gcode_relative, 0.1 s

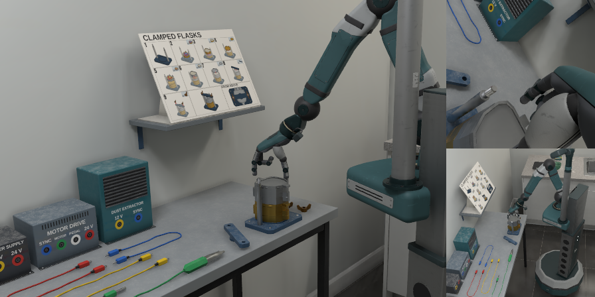R 387 296 168, 8 -4 -100, 68 73 2, 59, tips 15 -5 124, 16 94 126, 6 44 74. Base. Camera -972 971 615, 91 -35 -23, -37 -93 -4

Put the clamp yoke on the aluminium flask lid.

G91 G1 X-8.3 Y18.0 Z6.1 A-1.1 B-2.1 C5.5 S43.0
M100 (thumb) 0.0 3.3 -0.3
M100 (index) 0.1 -6.5 -0.7
